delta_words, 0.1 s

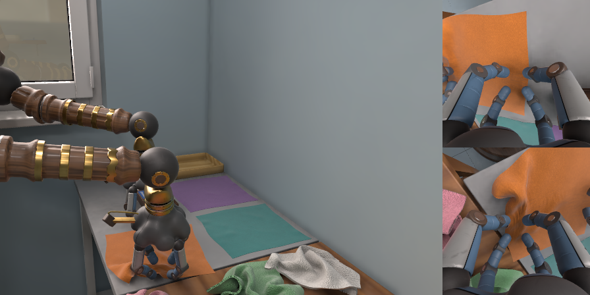R -122 538 779, -2 97 26, 66 -18 73, 40, tips 0 -30 178, 30 0 179, 0 30 179, -30 1 179. L -188 538 969, 7 97 -24, -87 18 46, 42, tips 0 31 178, 32 0 179, 0 -31 179, -31 -1 178. Base. Camera 1341, 1 30 96, 100 -3 0

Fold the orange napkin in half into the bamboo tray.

R right 1 down 3 near 2 tipaway 0 close 10t500504498i491500496m500491495r508499496 L down 3 away 2 tipaway 0 close 6t500498501i495500500m500505500r504501500 B500500500
